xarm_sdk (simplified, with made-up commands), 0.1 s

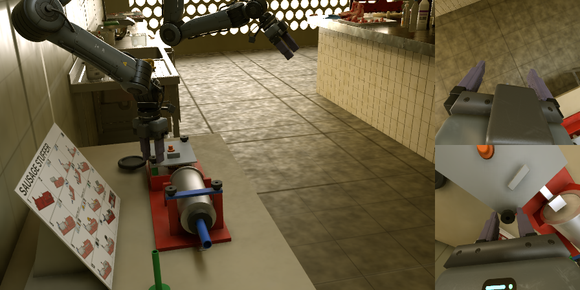R 149 -296 122, 0 -1 -100, 99 -16 1, 39. L 466 275 347, 64 6 -77, -3 -99 -10, 94. Base. Camera 748 -1402 643, -31 88 -37, 95 32 -4
right.set_servo_cartesian([149.5, -296.5, 122.1, 179.7, 0.4, 80.5])
right.set_gripper_position(351)
left.set_servo_cartesian([466.4, 275.0, 346.8, -172.6, -39.4, -6.5])
left.set_gripper_position(850)
base.move(0.0, 0.0, 0.0)

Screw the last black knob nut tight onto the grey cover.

right.set_servo_cartesian([149.6, -296.1, 122.3, 180.1, 0.2, 88.8])
right.set_gripper_position(143)
left.set_servo_cartesian([466.3, 274.9, 346.9, -172.6, -39.4, -6.5])
